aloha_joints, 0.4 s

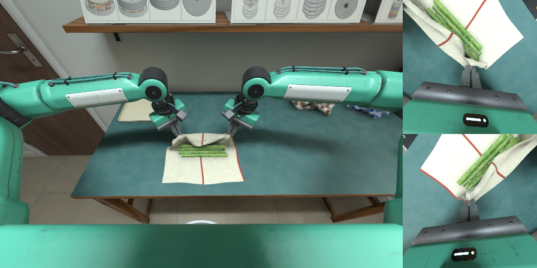R joints 98 42 -97 120 97 -77 109, 483 -114 875, 0 16 -99, 54 83 13, 3. L joints 91 39 -88 119 93 -82 114, 481 90 876, 1 -17 -98, -56 82 -15, 2. Torso joints 505. Base. Head 0 50. Camera 132 0 1291, 64 0 -77, 0 -100 0
[1.586, 0.683, -1.536, 2.083, 1.619, -1.430, 1.992, 0.02, 1.717, 0.732, -1.691, 2.087, 1.691, -1.341, 1.911, 0.02, 0.505, 0.000, 0.000, 0.000, -0.002, 0.874]

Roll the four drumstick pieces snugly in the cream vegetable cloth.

[1.575, 0.714, -1.541, 2.137, 1.610, -1.379, 2.165, 0.00, 1.702, 0.769, -1.689, 2.146, 1.673, -1.291, 2.084, 0.04, 0.505, 0.000, 0.000, 0.000, -0.002, 0.871]
